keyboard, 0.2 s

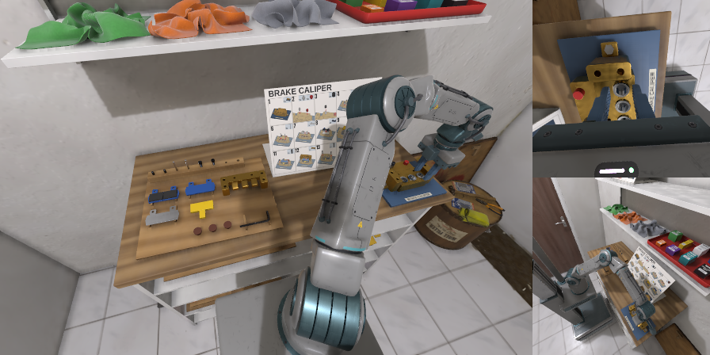R 528 545 506, 0 100 0, 26 0 -96, 32. Base. Head -15 49. Camera 611, 0 75 66, 100 0 0

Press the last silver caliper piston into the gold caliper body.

-
